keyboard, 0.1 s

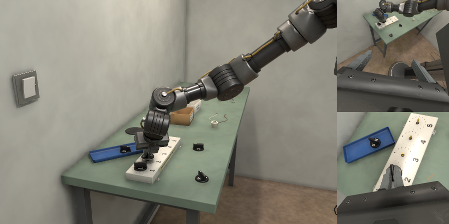R -74 490 1009, -19 77 61, 96 0 30, 8. L 326 69 486, -29 68 68, 91 -1 40, 110. Camera 554, 0 32 95, 100 0 0

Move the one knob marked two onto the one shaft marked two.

R> f2 x8
